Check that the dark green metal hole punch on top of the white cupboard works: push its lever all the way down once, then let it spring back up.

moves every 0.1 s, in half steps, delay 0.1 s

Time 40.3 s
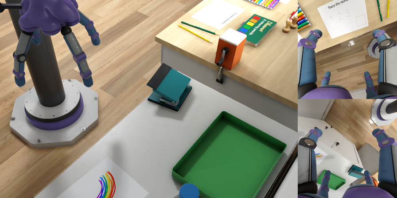C546 R447630411500600500572500569195t500390679i609500679m500609679r391500679 L561657595500600500472500404196t500610679i610500679m500390679r390500679

hold
Rt500509504i495500502m500495502r505500502
Rt500544512i477502509m500477509r523501509
Rt500583508i450504512m499450512r550502512
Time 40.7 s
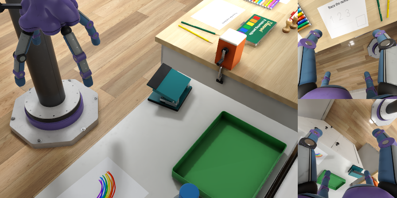C546 R447630411500600500572500569193t500395681i607500680m500607680r393500680 L561657595500600500472500404196t500610679i610500679m500390679r390500679

Rt500610488i439505510m499439510r561503510
Rt500594472i443504503m499444503r556503503
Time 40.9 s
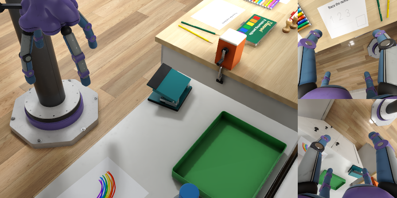C546 R447630411500600500572500569111t500450691i580503689m500580689r420501689 L561657595500600500472500404196t500610679i610500679m500390679r390500679

Rt500556474i465502499
Rt500521486i488501499m500489499r511501499
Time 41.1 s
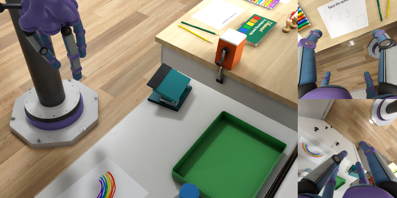C546 R447630411500600500572500569030t500503678i552505692m499552692r448503692 L561657595500600500472500404196t500610679i610500679m500390679r390500679

Rt500506495i499500499m500498499r502500499
Rt500495503i495498490m500493490r507499490
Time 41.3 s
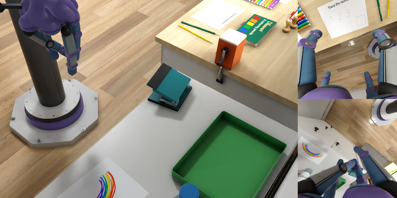C546 R447630411500600500572500569000t500524664i538506690m499538690r462504690 L561657595500600500472500404196t500610679i610500679m500390679r390500679

Rt500489508i491496469m501486468r514497468
Rt500483512i497495448m501495449r505497449
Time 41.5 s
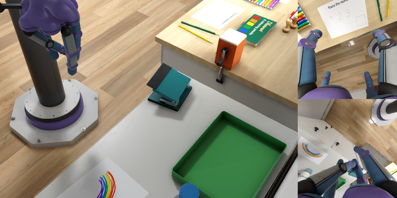C546 R447630411500600500572500569000t500522665i532505685m499532685r468503685 L561657595500600500472500404196t500610679i610500679m500390679r390500679

Rt500487509i505496454m501504455r495497456
Rt500484510i509498472m501496464r488499472
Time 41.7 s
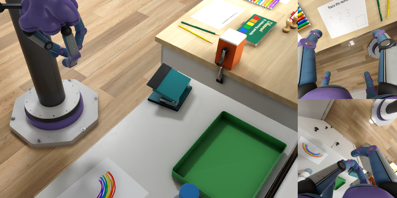C546 R447630411500600500572500569000t500523664i525502661m499535670r478501661 L561657595500600500472500404196t500610679i610500679m500390679r390500679

Rt500494503i506500494m500505490
Rt500492504i503500496m500504496
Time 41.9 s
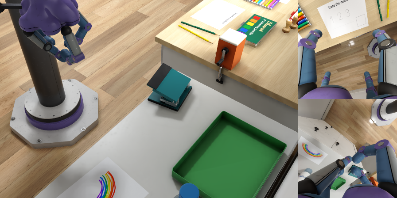C546 R447630411500600500572500569004t500508675i533500634m500531636r469500635 L561657595500600500472500404196t500610679i610500679m500390679r390500679

Rm500503497r498500498
R500498503501500496500
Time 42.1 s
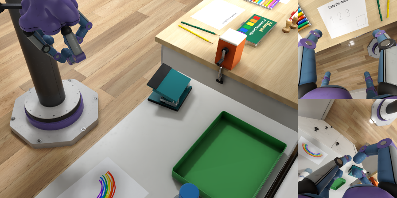C546 R447630411500600500572500569011t500503677i534500634m500533635r466500633 L561657595500600500472500404196t500610679i610500679m500390679r390500679

R501496506501500488500
R503496510503498482500
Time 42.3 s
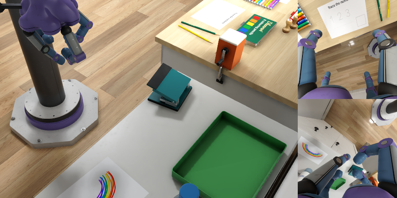C546 R447630411502600500572498570014t500500678i534500632m500534633r466500632 L561657595500600500472500404196t500610679i610500679m500390679r390500679

R508498509506498479500
R514500511507496478500
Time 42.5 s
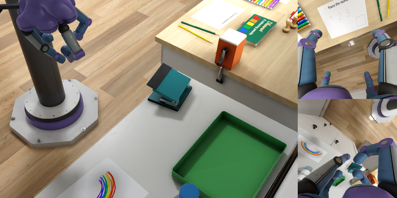C546 R448629412507600501571494570014t500500679i534500632m500534632r466500632 L561657595500600500472500404196t500610679i610500679m500390679r390500679

R523506510508496476500
R533512510510494475500
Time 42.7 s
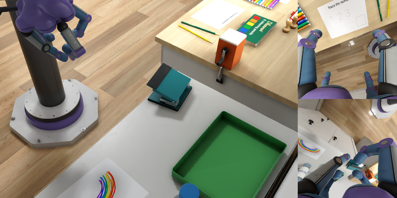C546 R450629414518598505569484571014t500500679i534500632m500534632r466500632 L561657595500600500472500404196t500610679i610500679m500390679r390500679

R541518509511494473500
R544520509510494470500
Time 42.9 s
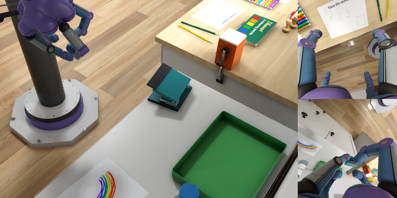C546 R454630415527596509565475572014t500500679i534500632m500534632r466500632 L561657595500600500472500404196t500610679i610500679m500390679r390500679

R544522509510494470500
R544522509508496471500
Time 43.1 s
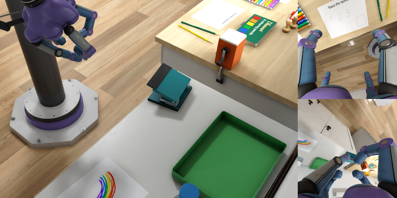C546 R459632416536592514560465572014t500500679i534500632m500534632r466500632 L561657595500600500472500404196t500610679i610500679m500390679r390500679

R545520510505498474500
R545518510504498475500
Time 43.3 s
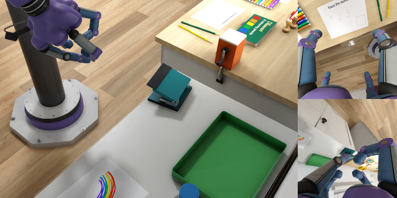C546 R464635417545588517555457572014t500500679i534500632m500534632r466500632 L561657595500600500472500404196t500610679i610500679m500390679r390500679

R547516511502498481500
R547512511500500490500
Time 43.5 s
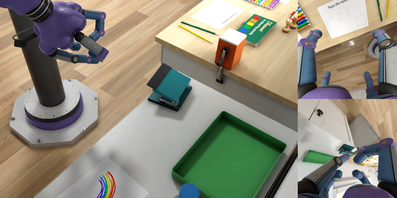C546 R469636418552583519551452571014t500500679i534500632m500534632r466500632 L561657595500600500472500404196t500610679i610500679m500390679r390500679

R549508512498502496500
R551508512497502500500
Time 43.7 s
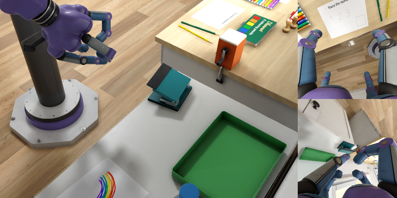C546 R474637420555582519549450571014t500500679i534500632m500534632r466500632 L561657595500600500472500404196t500610679i610500679m500390679r390500679

R554508512495502506500
R559510512494504511500
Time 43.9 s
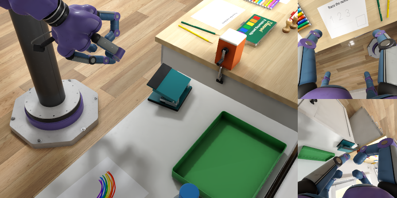C546 R480638421554582518550451572014t500500679i534500632m500534632r466500632 L561657595500600500472500404196t500610679i610500679m500390679r390500679

R559514512493504515500
R560516514493504519500
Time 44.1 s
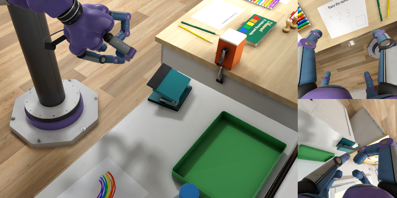C546 R486639422551585516553455572014t500500679i534500632m500534632r466500632 L561657595500600500472500404196t500610679i610500679m500390679r390500679

R560520514490504523500
R557524514492506524500
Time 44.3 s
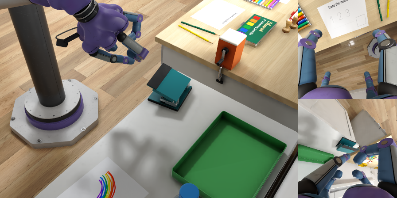C546 R491641423546587515555459572014t500500679i534500632m500534632r466500632 L561657595500600500472500404196t500610679i610500679m500390679r390500679

R555528514492506527500
R552530515491506528500
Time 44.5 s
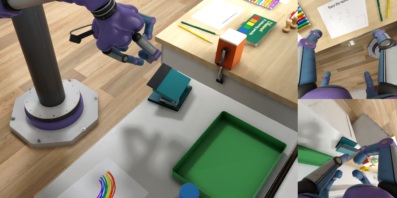C546 R497643425539591512560465572014t500500679i534500632m500534632r466500632 L561657595500600500472500404196t500610679i610500679m500390679r390500679

R549532515490506530500
R546534515491506531500
